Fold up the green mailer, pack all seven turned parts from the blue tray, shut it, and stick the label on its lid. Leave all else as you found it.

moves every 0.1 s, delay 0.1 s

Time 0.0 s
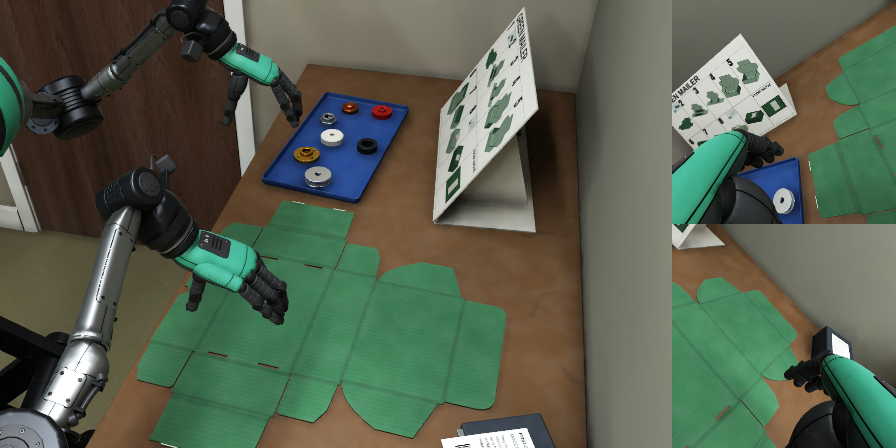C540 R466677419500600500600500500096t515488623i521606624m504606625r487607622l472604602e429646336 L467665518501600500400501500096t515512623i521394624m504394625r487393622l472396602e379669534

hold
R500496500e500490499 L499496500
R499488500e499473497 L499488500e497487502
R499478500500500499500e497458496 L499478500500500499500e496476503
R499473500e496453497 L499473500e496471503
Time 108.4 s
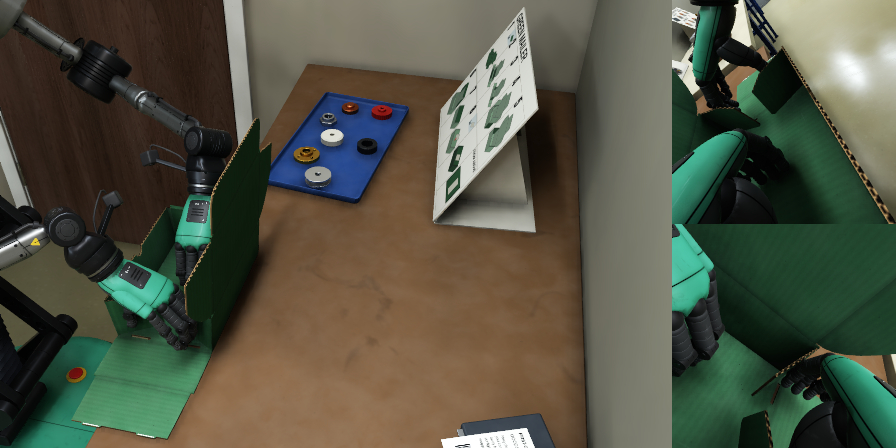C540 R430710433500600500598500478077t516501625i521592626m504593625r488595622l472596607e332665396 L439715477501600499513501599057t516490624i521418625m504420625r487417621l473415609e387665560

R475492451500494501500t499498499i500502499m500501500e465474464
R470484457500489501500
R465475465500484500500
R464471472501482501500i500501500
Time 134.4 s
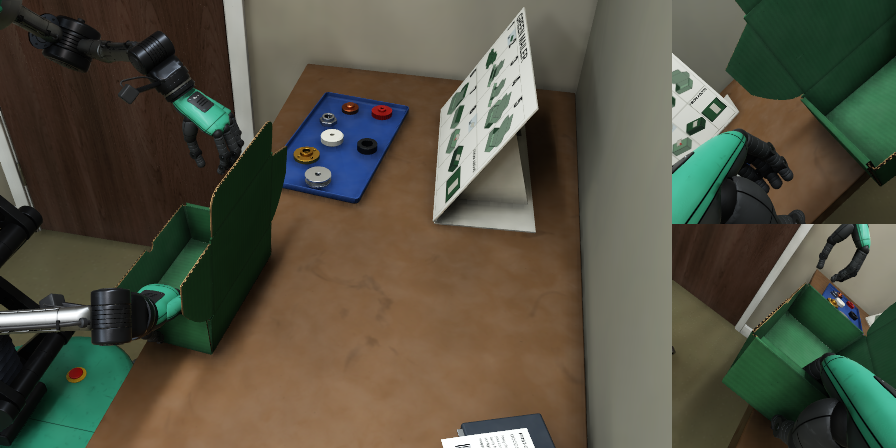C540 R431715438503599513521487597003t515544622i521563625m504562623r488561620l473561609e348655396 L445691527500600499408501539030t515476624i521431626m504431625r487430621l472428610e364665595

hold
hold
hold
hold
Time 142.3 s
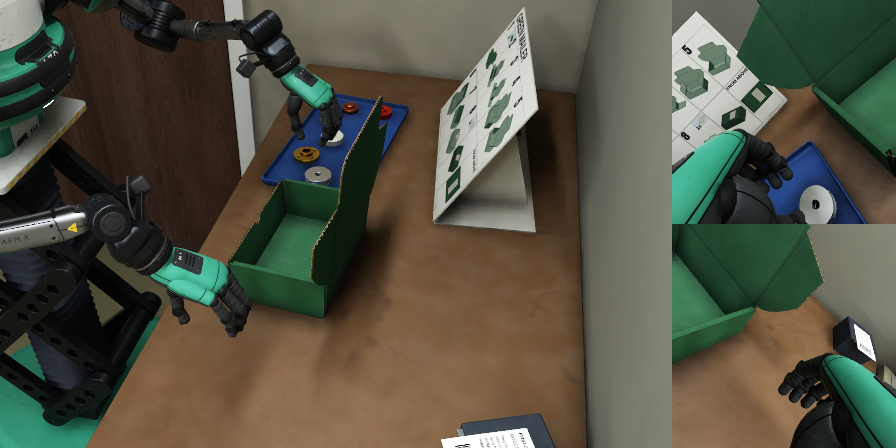C540 R455690425500600500600500503056t515512625i521582625m504582625r488583621l473585610e354629388 L488691546500600499408501538035t515480626i520424627m504436622r487433620l473429609e406665613

Lt501528497i496475496m502515460r502524456l506531461
Lm501506475r501509462l504518461
Lm500500488r500500479l501505471
Lm500500495r500499493
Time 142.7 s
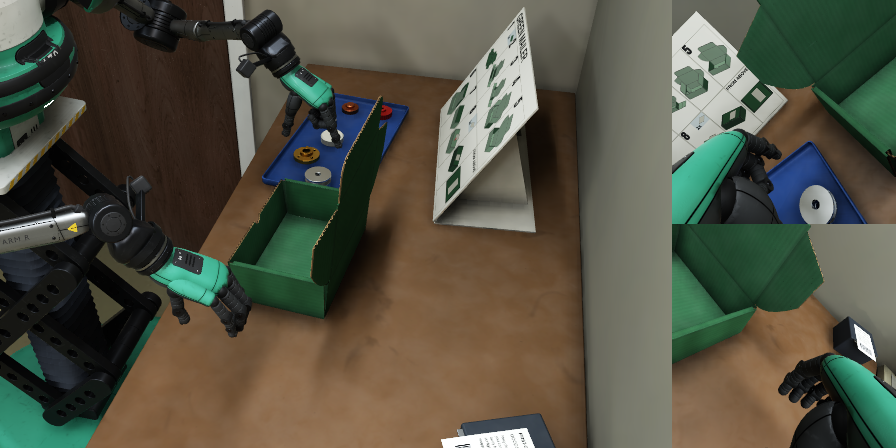C540 R455690425500600500600500503056t515512625i521582625m504582625r488583621l473585610e355629388 L488691546500600499408501538070t515511623i516395624m506457578r490461571l479462568e406665613

Lr500499497
L497498496500506500500t499491501i499504501l500500498
L492494487500518500500t499485501i499510501
L490494492500528500500t500486499i500512501
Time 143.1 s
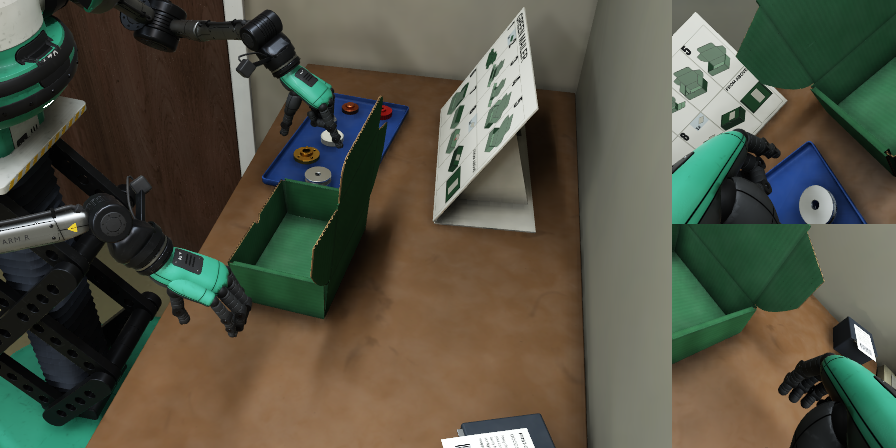C540 R455690425500600500600500503056t515512625i521582625m504582625r488583621l473585610e355630388 L487691545500600499410501544065t515507624i515397625m506456575r490460566l478461560e407664614

L493500513500532501500t500489494i500513495
L497506534500532501500t500489486i500513488
L499509543499532501500t501489485i501513484
L500509545499532500500t500495491i501510488
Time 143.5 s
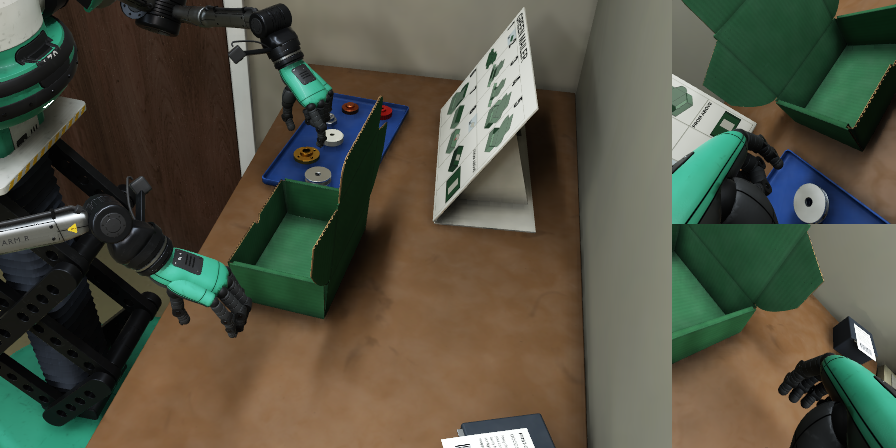C540 R455690425500600500600500503056t515512625i521582625m504582625r488583621l473585610e355629388 L485692551500600501437499578037t515488615i515417616m506456575r490459566l478461560e405655622

L500510545499532500500t501495495i501503494
L499508537499526500500t500499500i500499500
L499504520500515500500t501492497i501505498m500500498r500500498l501499498
Lt500498499i500502500m500500499r501500500l501500500
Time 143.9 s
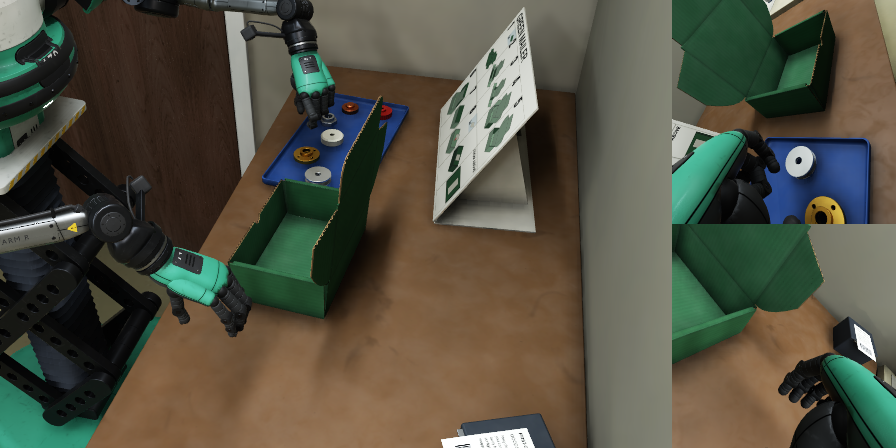C540 R455690425500600500600500503056t515512625i521582625m504582625r488583621l473585610e354629388 L485695567500600499473501596029t516483608i516422608m506456575r490459566l478461560e405651625

Lt500495498i501507498m500500499r500500499l500500499
Lt500502500i500498501m500500501r500500501l500500501
L500510500i500498500
L501531501
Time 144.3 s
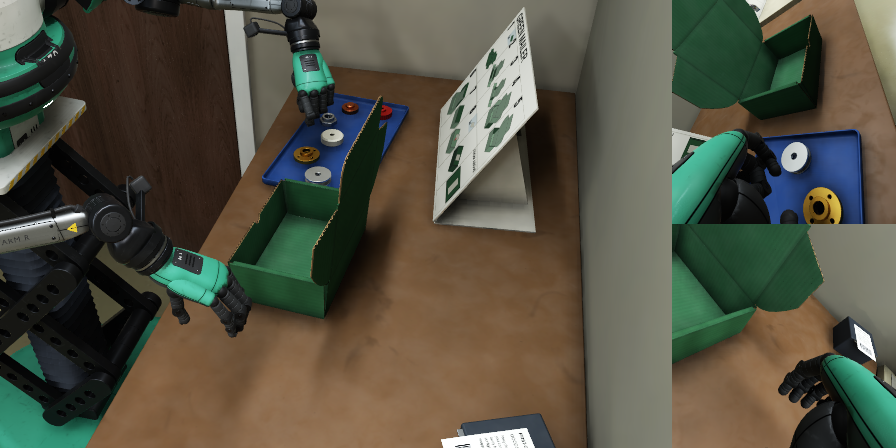C540 R455690425500600500600500503056t515512625i521582625m504582625r488583621l473585610e355629388 L485696568500600500474500597023t516480606i517427607m506456574r490460566l478461559e405652625

L500545501
L500545500
L500535500500500500500
L499523500
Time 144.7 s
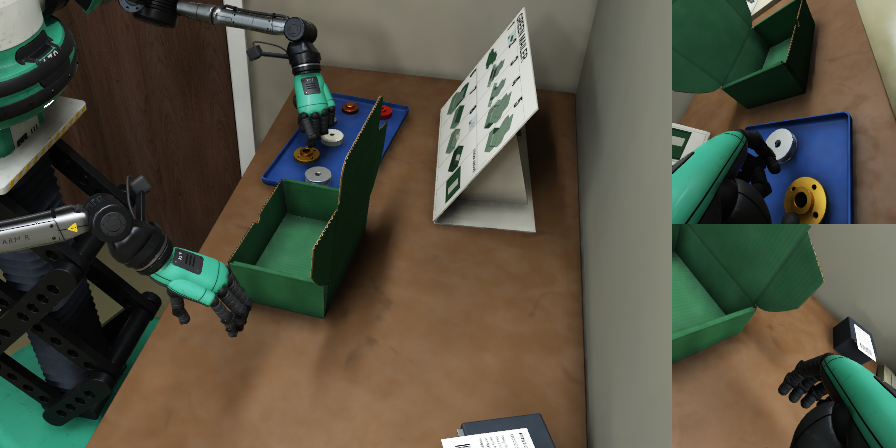C540 R455690425500600500600500503056t515512625i521582625m504582625r488583621l473585610e355630388 L485712568500600500474500597026t516481607i517425607m506456574r490459566l479461560e404658621

L499513500
hold
L500502500
hold
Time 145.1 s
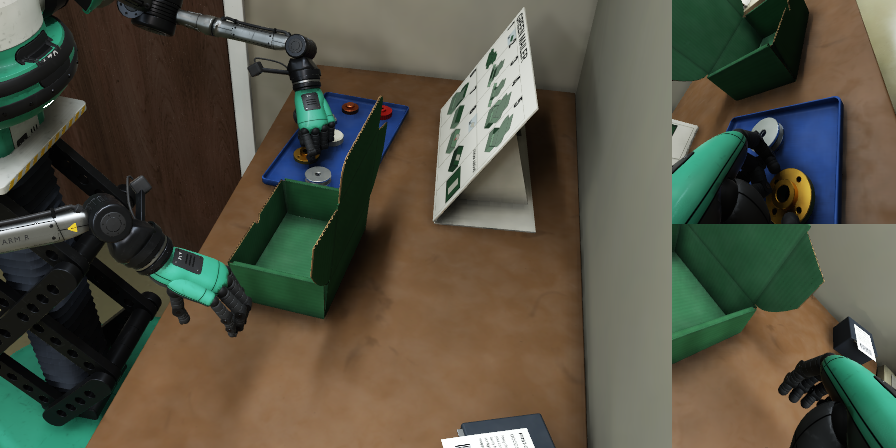C540 R455690425500600500600500503056t515512625i521582625m504582625r488583621l473585610e355629388 L485717568500600500474500597026t517481607i517425607m506456574r490459566l479461560e404659620

hold
L500501500
L500502500
hold
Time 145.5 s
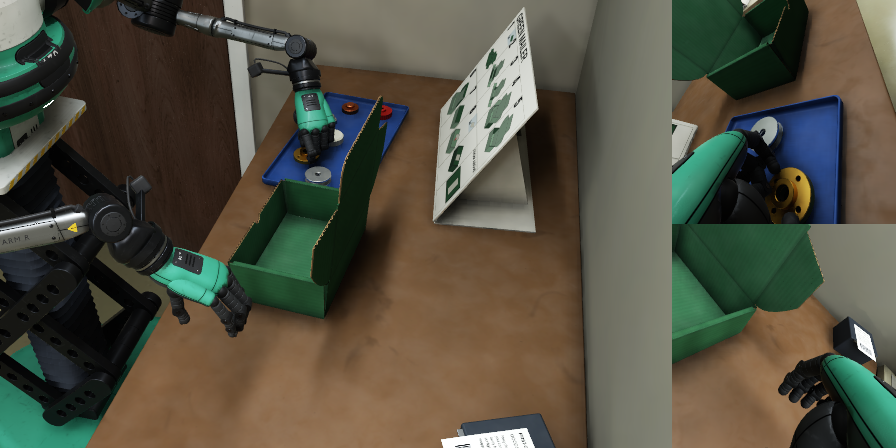C540 R455690425500600500600500503056t515512625i521582625m504582625r488583621l473585610e355629388 L485718568500600500474500597026t517481607i517425607m506456574r490459566l479461560e404659620

hold
Lt500497500i500502501
Lt500495500i500504501
Li500504501
Li500505501
Li500505500
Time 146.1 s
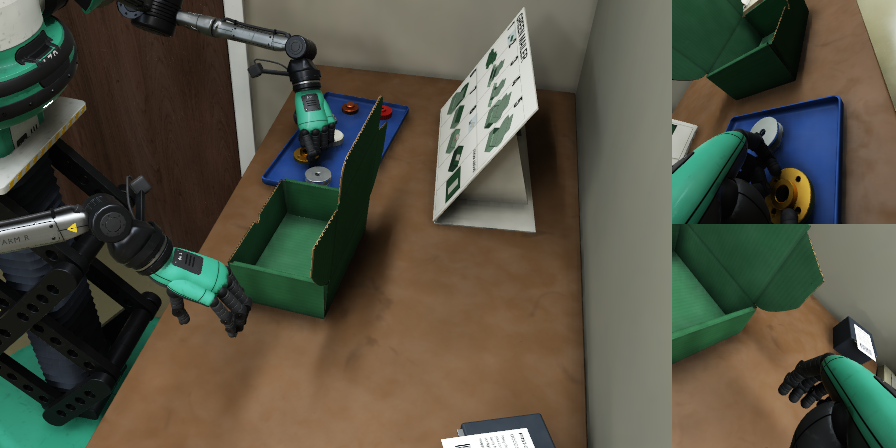C540 R455690425500600500600500503056t515512625i521582625m504582625r488583621l473585610e355630388 L485718568500600500474500597019t517477607i517429607m506456574r490459566l479461560e404659619

Lt501499500i501505500
Lt501497500i501505500
Lt501497500i501505501
Lt500499500i499500500
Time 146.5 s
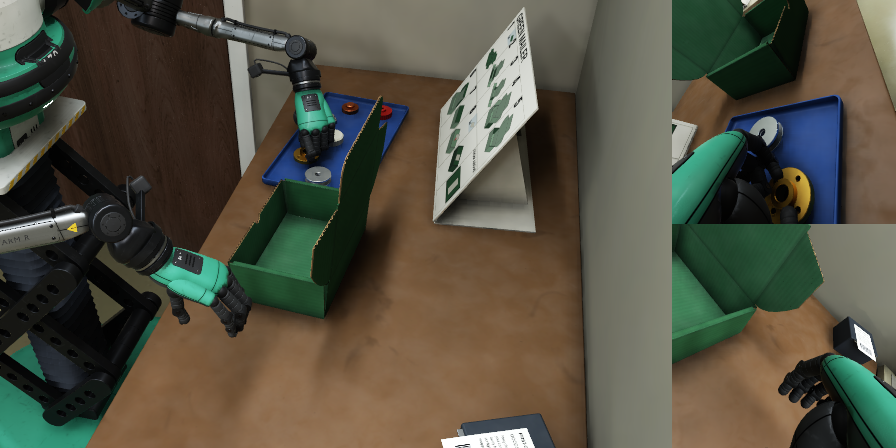C540 R455690425500600500600500503056t515512625i521582625m504582625r488583621l473585610e355630388 L485718568500600500474500597014t517475607i518435608m506456574r490459566l479461560e404659619

Lt500498499i500502499m500500499r500500499l500500499
Lt500494497i501506497m500500497r500500497l501500497
Lt500492497i501508497
Lt500494498i501507498m500500497r500500497l501499497
Lt500494498i501508497m500500497r500500497l501500497
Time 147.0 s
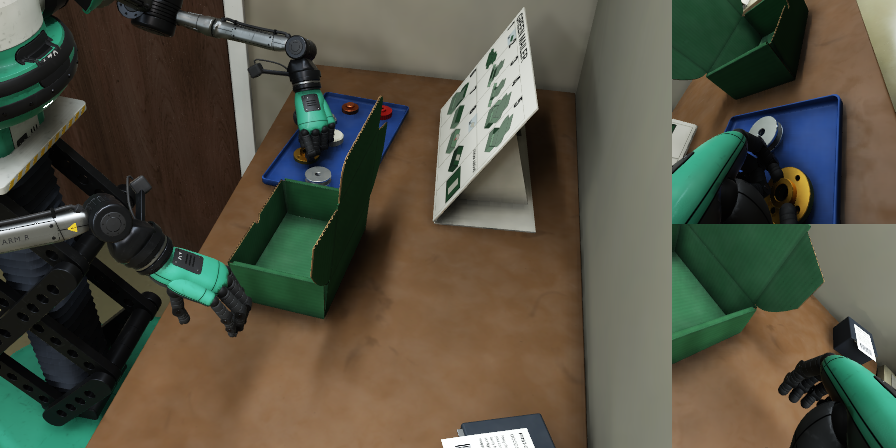C540 R455690425500600500600500503056t515512625i521582625m504582625r488583621l473585610e355630388 L485718568500600500474500597013t517473606i518435607m506456571r490459563l479461556e404659620

Lt500493497m500500497l500500498
Lm500500497r500500497l500500498
Lm500500497l500500498
Lm500500497r500499497l500499498
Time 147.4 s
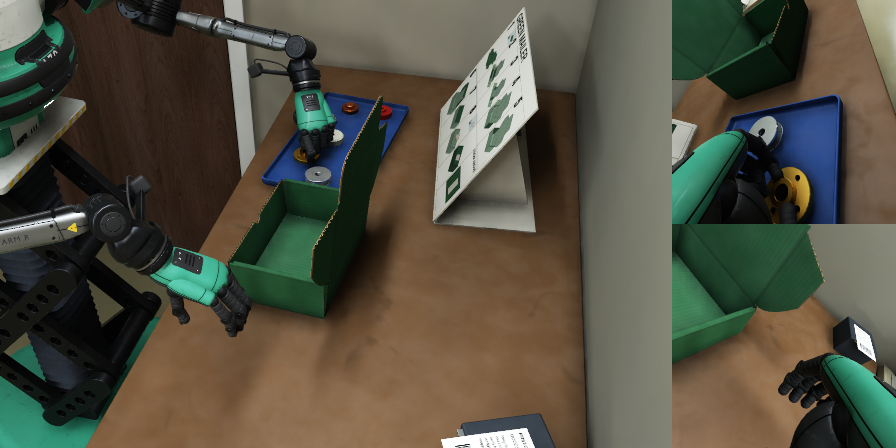C540 R455690425500600500600500503056t515512625i521582625m504582625r488583621l473585610e355629388 L485718568500600500474500597013t517473606i518435607m506456567r490460559l479460554e404659620

L500498500
L500486500m500500497r500499498l500499499
L501470498
L501456488500499500500
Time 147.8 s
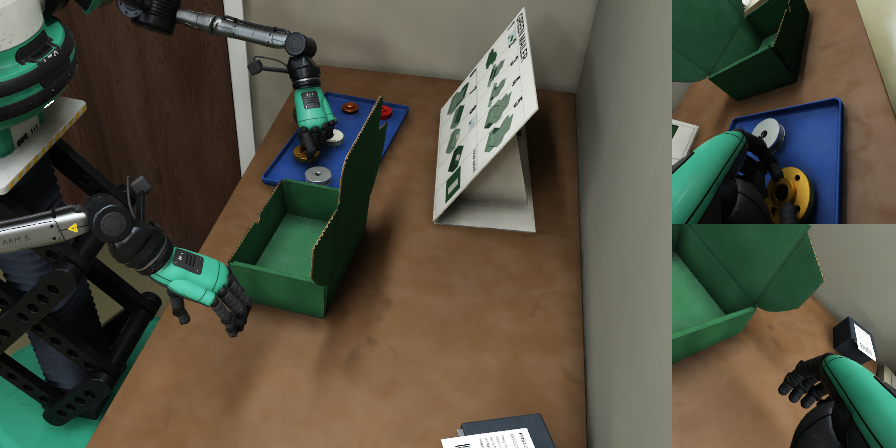C540 R455690425500600500600500503056t515512625i521582625m504582625r488583621l473585610e355630388 L485713568500600500474500597012t517473607i517435608m506456564r490459557l478459552e404657621

L501452475500498500500m500499499r499499499l500499499
L501457458500496500500
L501465446500495500500
L500474438500495500500
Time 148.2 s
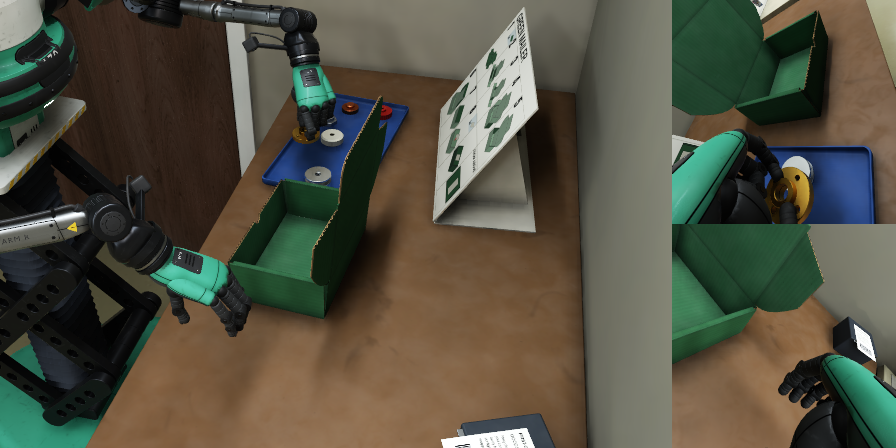C540 R455690425500600500600500503056t515512625i521582625m504582625r488583621l473585610e355630388 L485696553500600500470500595013t517473607i517435608m506455563r490458556l478458551e410656619

L500480436500495500500
L500488435499494500500
L499494434499494500500
L499501436500495500500
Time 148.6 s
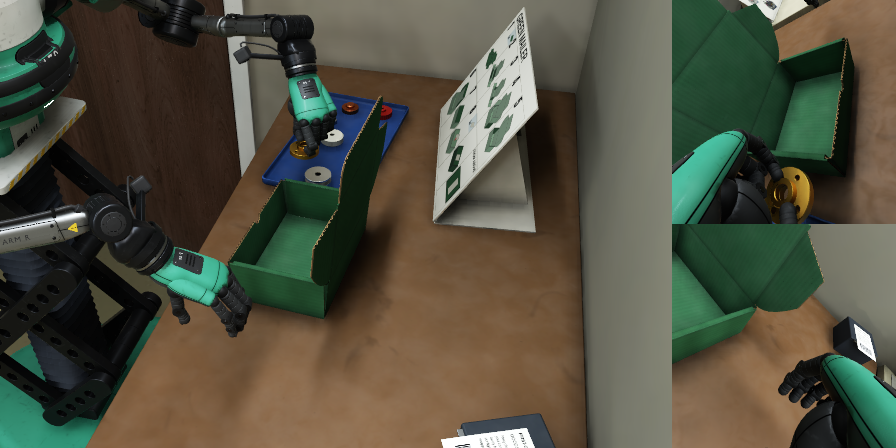C540 R455690425500600500600500503056t515512625i521582625m504582625r488583621l473585610e355630388 L485690526499600500462500593013t517473607i517435608m506455563r490458556l478458551e420662605

L499506439500495500500
L499515449500496499500
L499524461499497499500
L499534478
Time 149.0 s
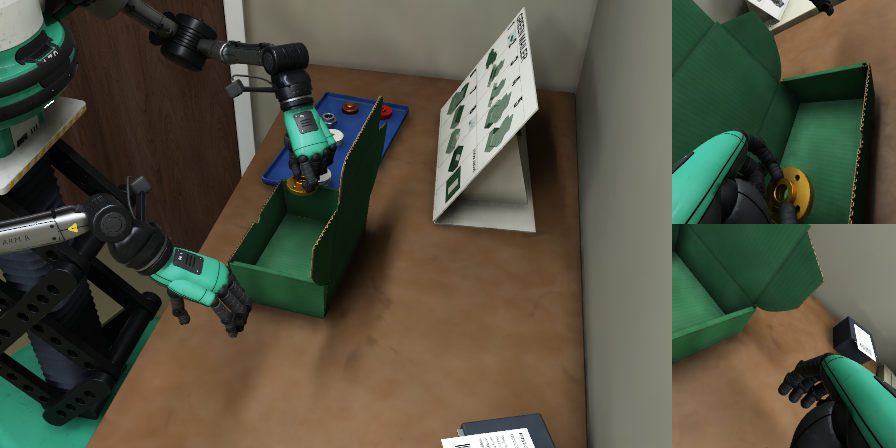C540 R455690425500600500600500503056t515512625i521582625m504582625r488583621l473585610e355630388 L485696505499600500457499590013t517473607i517435608m506455563r490458556l478458551e425666590

L500541490
L499543498500499499500
L499540500
L499531501
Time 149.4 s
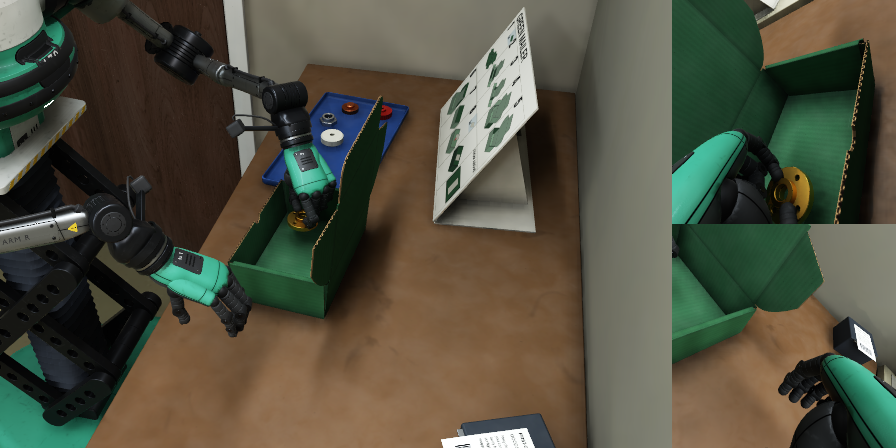C540 R455690425500600500600500503056t515512625i521582625m504582625r488583621l473585610e355630388 L485712502500600500456500590013t517473607i517435608m506455563r490458556l478458551e421670587

L500521502
L500510501
hold
hold
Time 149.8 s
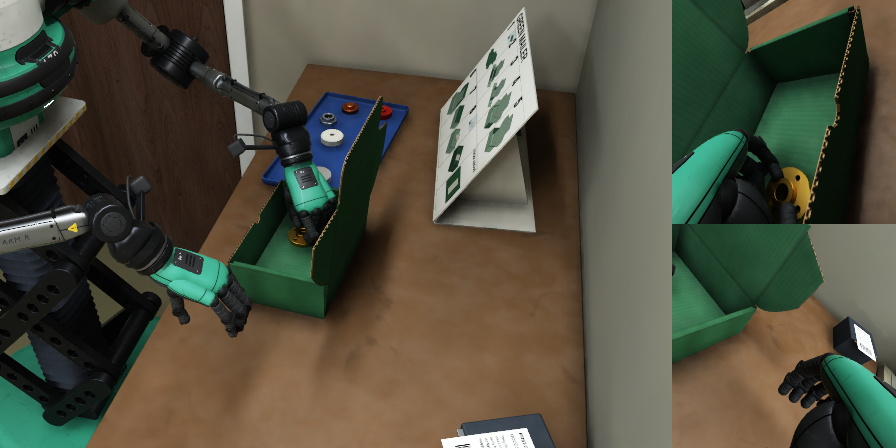C540 R455690425500600500600500503056t515512625i521582625m504582625r488583621l473585610e355629388 L485717502500600500456500590013t517473607i517435608m506455563r490458556l478458551e420671587

hold
L499500501t500497499i501505498
Lt501500500i500501500
Lt500501500i500499500
L500500500t500502500i500498500
Lt500503500i500498499
Lt499503500i499497500
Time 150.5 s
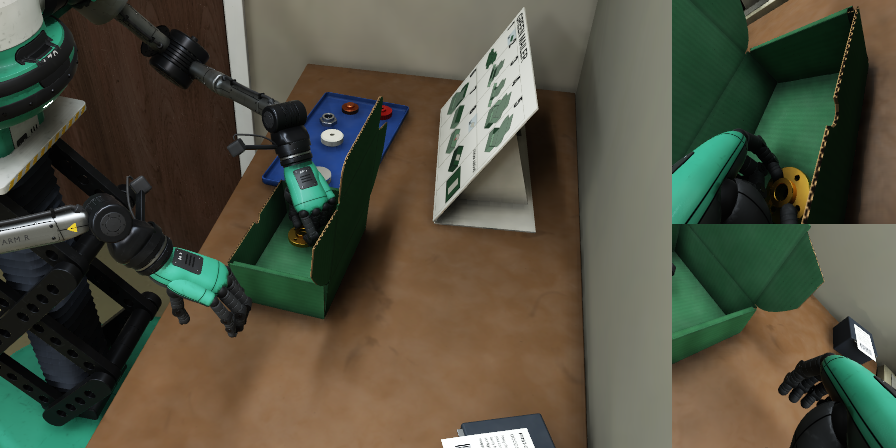C540 R455690425500600500600500503056t515512625i521582625m504582625r488583621l473585610e355629388 L485717502500600500456500590016t517475607i517432608m506455563r490458556l478458551e420671587

Lt499506500i499493500m500501504r500501502l501502502
L500499500m500501506r500502506l501503503
Lm500500506l501502505
Li500498500m500500506
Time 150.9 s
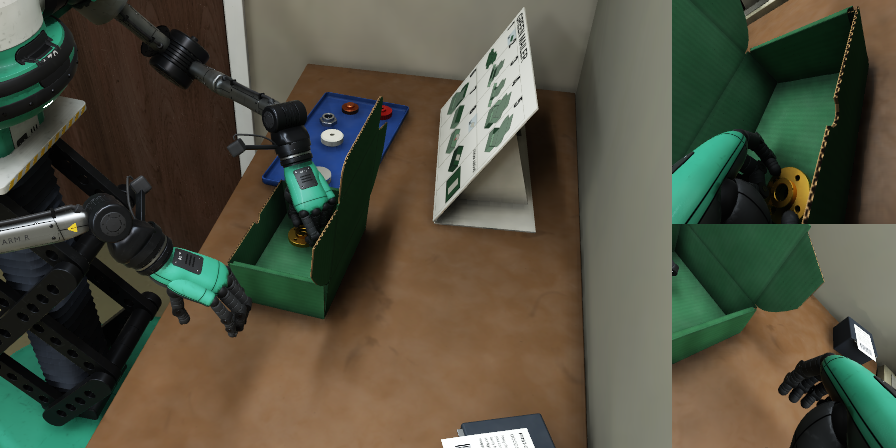C540 R455690425500600500600500503056t515512625i521582625m504582625r488583621l473585610e355630388 L485717502500600500456500590025t516481607i516426607m506456568r490460561l479461554e420671587

L500499500m500500505r500500502l500500503
L500497500i500501500m500500504r500500502
L500488500i500501500l500500502
L500475500r500500502
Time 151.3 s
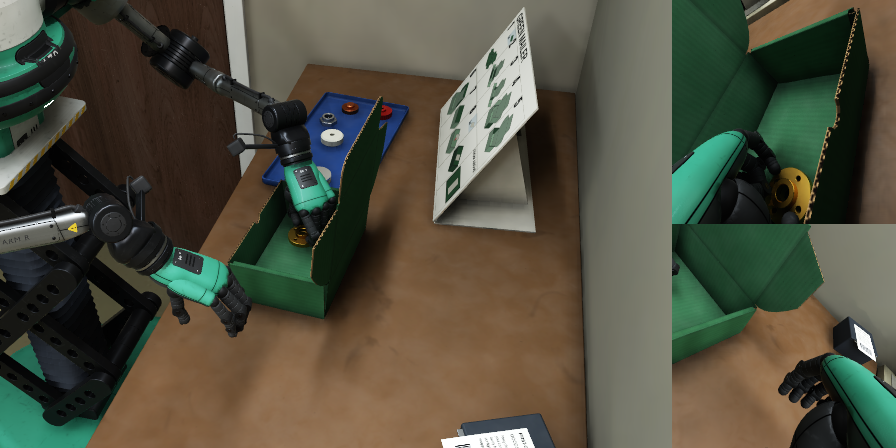C540 R455690425500600500600500503056t515512625i521582625m504582625r488583621l473585610e355630388 L485716502500600500456500590025t516481607i516426607m506456574r490460564l478461558e420671587

L501463501r500500502l501500502
L501456503500499501500
L503456509500497501500
L505462518500494500500
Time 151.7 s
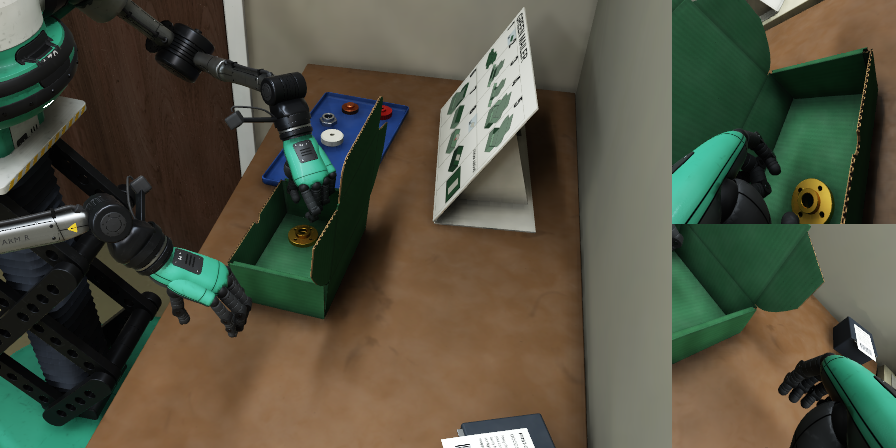C540 R455690425500600500600500503056t515512625i521582625m504582625r488583621l473585610e355629388 L486699503500600500454500589025t516481607i516426607m506456574r490460566l479461559e423668589

L509471531500489500500
L512480543500485500500
L515488554500481501500
L516494561501479501500
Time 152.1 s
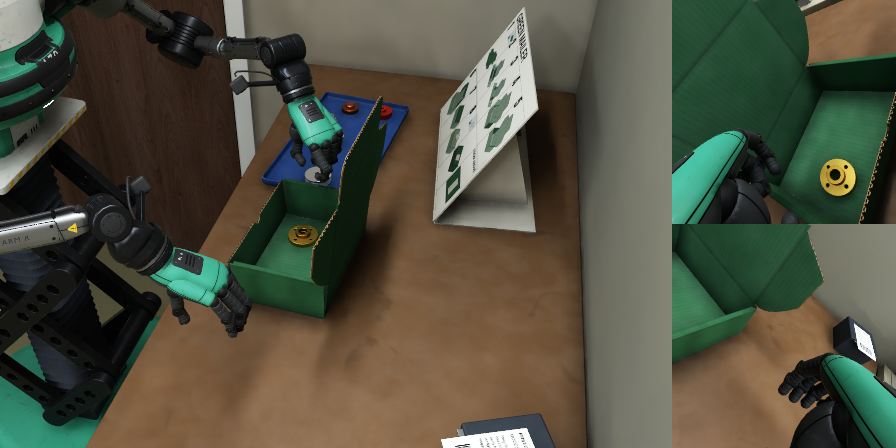C540 R455690425500600500600500503056t515512625i521582625m504582625r488583621l473585610e355629388 L490690520500600499437501578025t516481607i516426607m506456574r490460566l479461559e421665599

L516497564501477500500e480494531
L515499565501477500500
L514502566500477500500
L514504567500477500500
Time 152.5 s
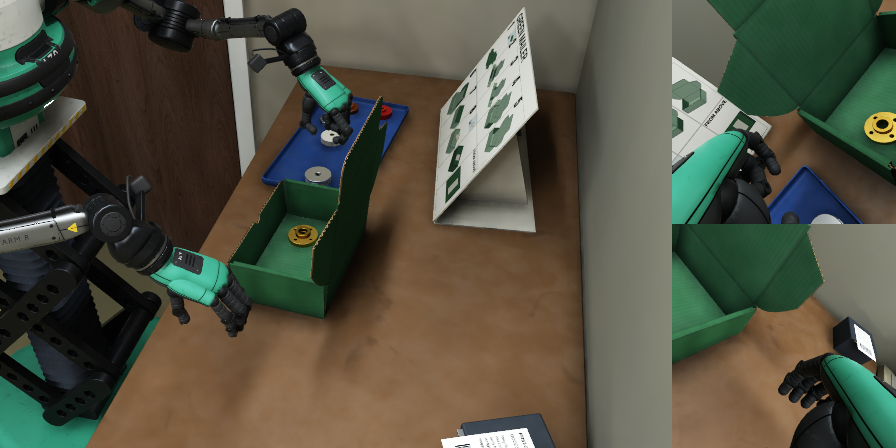C540 R455690425500600500600500503056t515512625i521582625m504582625r488583621l473585610e355629388 L496690547500600499416500554025t516481607i516426607m506456574r490460566l479461559e412662612

L513505567501477500500
L512505566501477500500
L511505566501477500500
L511506566501477500500
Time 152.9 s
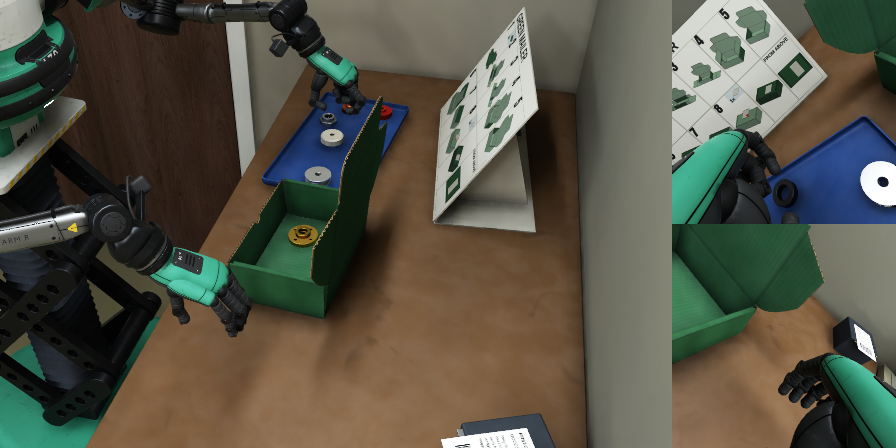C540 R455690425500600500600500503056t515512625i521582625m504582625r488583621l473585610e355629388 L502692574500600499403500523025t516481607i516426607m506456574r490460566l479461559e404658621

L512506567501477500500
L512506567501477500500
L512505566501477500500
L512505566501477500500
